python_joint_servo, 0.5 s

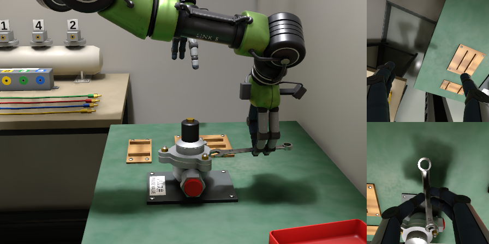R joints -4 23 55 40 -85 79, 576 -115 98, -2 -1 -100, 16 -99 0, 7, tips 0 -13 144, 12 11 146, -12 11 146. L joints 26 3 99 41 -106 90, 459 325 192, 0 -1 -100, 26 -97 1, 126, tips 0 75 145, 12 -73 147, -12 -74 147. Torso joints 815. Base. Camera 366 -1021 457, 6 95 -32, 100 -6 0
right.servo_j([-0.074, 0.407, 0.961, 0.692, -1.486, 1.386])
right.gripper.move(0.007)
right.move_thumb(0.000, -0.013, 0.144)
right.move_index(0.012, 0.011, 0.146)
right.move_middle(-0.012, 0.011, 0.146)
left.servo_j([0.450, 0.044, 1.728, 0.722, -1.844, 1.563])
left.gripper.move(0.126)
left.move_thumb(0.000, 0.075, 0.145)
left.move_index(0.012, -0.073, 0.147)
left.move_middle(-0.012, -0.074, 0.147)
torso.move(0.815)
base.move(0.000, 0.000, 0.000)

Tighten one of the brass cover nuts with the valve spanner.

right.servo_j([-0.059, 0.382, 1.000, 0.694, -1.490, 1.399])
right.gripper.move(0.000)
right.move_thumb(0.000, 0.009, 0.134)
right.move_index(0.012, -0.008, 0.136)
right.move_middle(-0.012, -0.010, 0.135)
left.move_index(0.012, -0.074, 0.147)
left.move_middle(-0.012, -0.073, 0.147)
